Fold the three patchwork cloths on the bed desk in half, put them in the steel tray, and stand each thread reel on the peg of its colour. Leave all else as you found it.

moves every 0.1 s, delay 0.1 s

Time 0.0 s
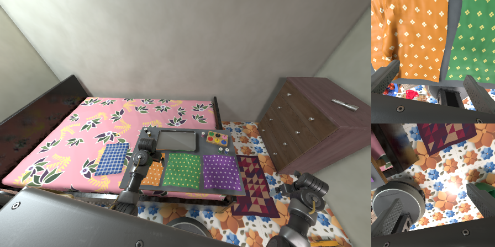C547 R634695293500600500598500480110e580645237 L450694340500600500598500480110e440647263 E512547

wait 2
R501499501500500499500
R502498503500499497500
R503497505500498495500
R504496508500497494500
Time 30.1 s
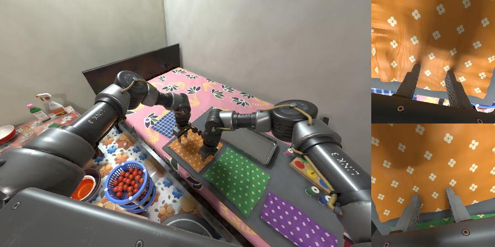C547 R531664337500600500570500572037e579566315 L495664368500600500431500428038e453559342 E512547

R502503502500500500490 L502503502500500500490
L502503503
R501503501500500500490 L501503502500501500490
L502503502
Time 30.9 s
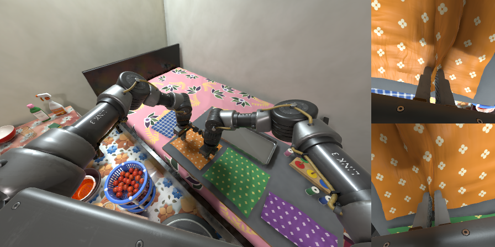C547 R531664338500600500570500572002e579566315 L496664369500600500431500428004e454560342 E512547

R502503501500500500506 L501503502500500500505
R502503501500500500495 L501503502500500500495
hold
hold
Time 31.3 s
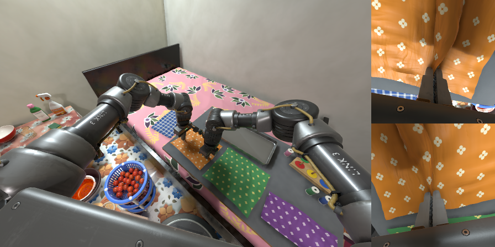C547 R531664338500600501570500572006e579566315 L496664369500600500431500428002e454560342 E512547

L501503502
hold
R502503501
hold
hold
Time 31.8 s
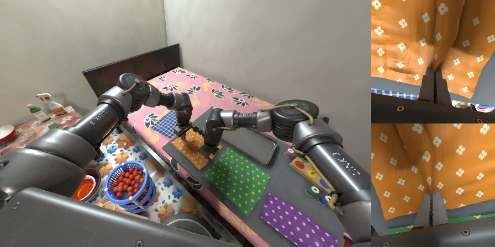C547 R531664338500600501570500572002e580566315 L496664369500600500431500428002e454560342 E512547

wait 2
R503496502500500499500 L503496504502500499500
R505487505502499497500e498485502 L505488506503500497500
R507473508505498495500 L507474508505499495500
R509462509507498493500 L509461510507498494500
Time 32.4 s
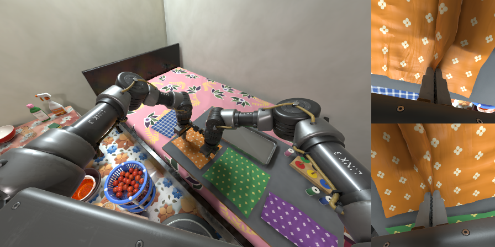C547 R533661338503600503569496572002e579560315 L497661370502600502431503428002e450556341 E512547

R513455513508498492500 L513454513508498492500
R517455517509498491500e498459500 L517454517509499491500e488470500
R521458523509499491500e495455498 L521458523509499491500e493473499
R523463525508500491500e494460497 L523463525509500492500e499481498
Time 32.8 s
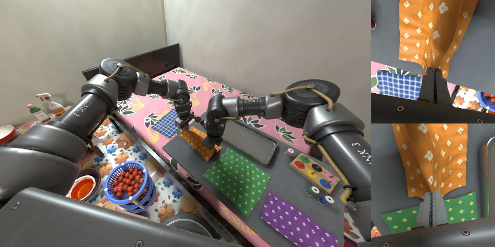C547 R539643345513598515566480573002e578544315 L503642377513598515434520428002e445544342 E512547

R522473524507500493500e498475497 L522474524507500493500
R519484520506500495500e500487498 L519484521506500495500
R510498511504500497500 L510497511504500497500
R499508499502500498500 L499507499502500498500
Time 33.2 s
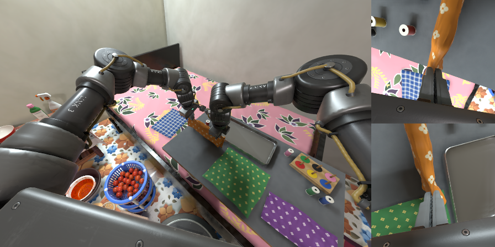C547 R547633354522595524563467570002e578537314 L512633386522595524436532430002e447542342 E512547

R489514488 L489515488
R482517481 L482517482
R478518477 L477518477
R476519473 L475519473
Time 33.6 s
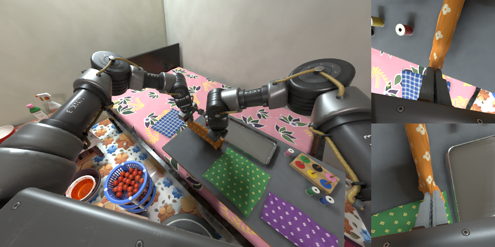C547 R542639349523594525563466570002e573542315 L507639381523594525437534430002e439546342 E512547

R474520471 L474521471
R473523470 L473523470
R473526470e471520501 L473526471e476513499
R474528472 L474528472
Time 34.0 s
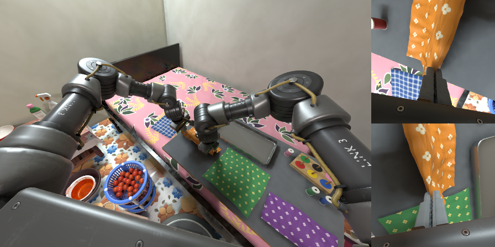C547 R531648337523594525563466570002e563550316 L496648369523594525437534430002e427550342 E512547

R477529474 L477529474
R480528477 L480528478
R485521483 L485521484
R490515489500500500514 L489515488500500500514
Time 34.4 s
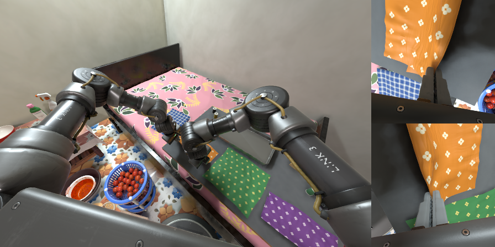C547 R522659326523594525563466570002e553560315 L487659359523594525437534430002e420558340 E512547

R495507494 L495507494
R498503497 L498503498
hold
hold
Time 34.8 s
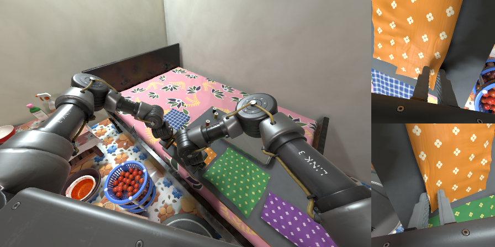C547 R520662324523594525563466570016e551562315 L484662356523594525437534430016e418560340 E512547

hold
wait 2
R499492499 L500493498
R498482497 L500486498499500501496
R497474496e497474501 L504487503495500505500
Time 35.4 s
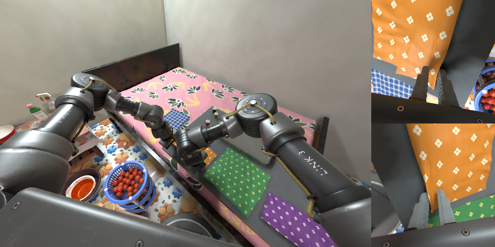C547 R520660324523594525563466570016e551559315 L484661356523594525437534430016e418558340 E512547

R498472497 L511492509491499508492
R499477499e495471499 L517499514489499511500
R501486500 L519504516487500513500e558496504
R501493500 L518506515488500511500
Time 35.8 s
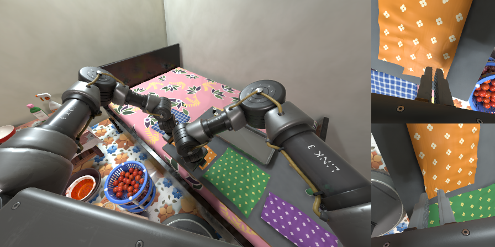C547 R519650323523594526563466570016e550548315 L489658360511599512434516426006e435554343 E512547

L515507512491499509500
L508512505495500505500
L503513502498500502504
L498511499500499500504
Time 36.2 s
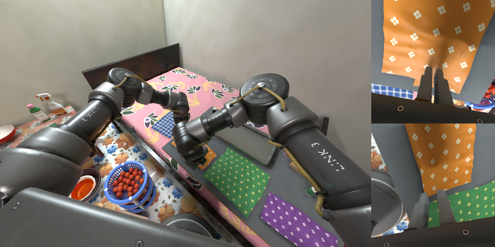C547 R519649323523594525563466570016e549548315 L494662364500600500433500425006e449558342 E512547

L497507498501499500504
L493503496500498500497
L489503493500497500500
L488503492500496500500
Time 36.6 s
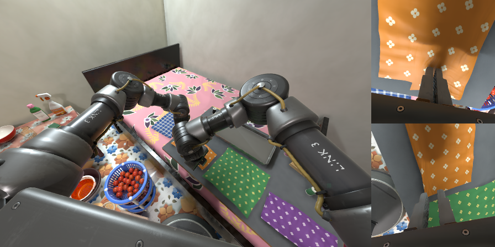C547 R519649323523594525563466570016e549548315 L492664364500600500435501424002e446559342 E512547

L487502491500497500500
L489499493500498500500
L493493495499498501500
L497481498
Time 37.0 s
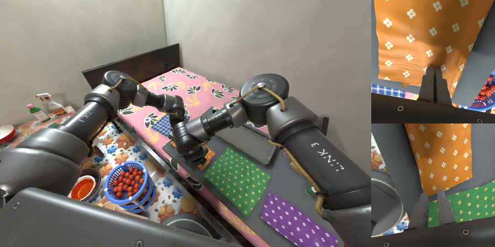C547 R519649323523594525563466570016e550548315 L488664360500600501438501421002e442558342 E512547

L500471499500500500500
L500474499
L500482500
L500491500
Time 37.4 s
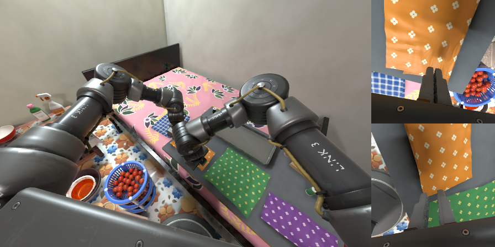C547 R519649323523594525563466570016e550548315 L488654360500600501439501421002e439551343 E512547

hold
L500500500
hold
hold
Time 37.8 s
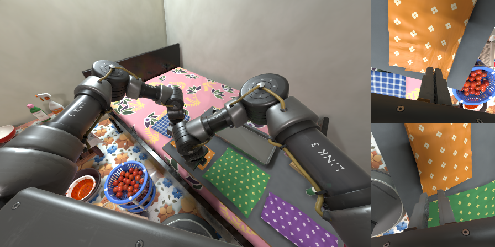C547 R519649323523594525563466570016e550548315 L488652360500600500439500421002e439551343 E512547

R505499499498498501500 L503499494500498500507e502497500
R512499497496496502512 L507497488500496500517e504495500
R524498495494492505500 L513494480500494500500
R532497493491489507521 L518493473500492500530
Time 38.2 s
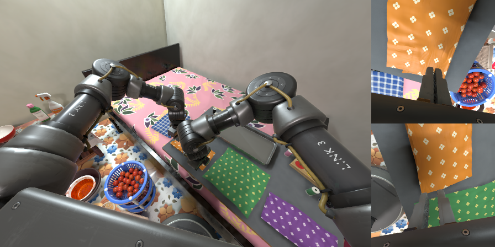C547 R524649322518596522559472575022e559547316 L491651356500600501443501418002e441549342 E512547

R538496492489488507500 L521492467500490500500
R538495492489487507511 L521492466500490501540
R537496492489487507500 L519492466499490500537
R533496492490489507500 L517493470499491500526
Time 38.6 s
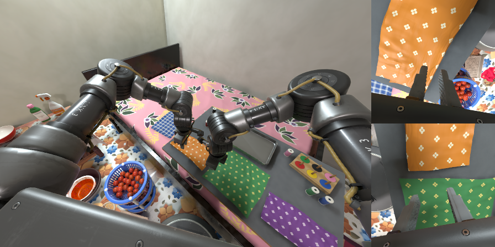C547 R539647319506599508546490588047e586545314 L499648342500600501455500410035e446549342 E512547

R524497494492492505500e537494489 L513495478499493500500
R515498496495495503500e523495492 L508497486500496500500
R507499498498497501500 L503498494
hold
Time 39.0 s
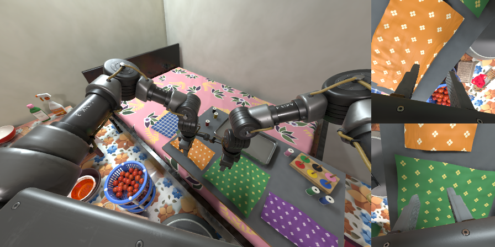C547 R547645317500600501539499592047e597543310 L503646335500600500462500408047e450549342 E512547

hold
hold
hold
B500500496
B500500485
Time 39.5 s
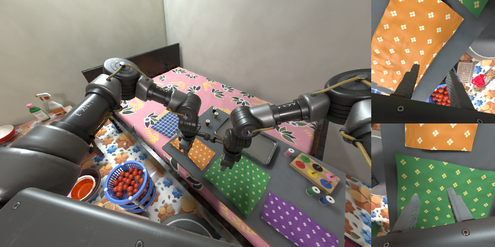C547 R547645317500600501538499592047e597542310 L503646335500600500462500408047e450548342 E512547

B500500469
L502500499 B500500453
R503500499 L503500499 B500500442
B500500435
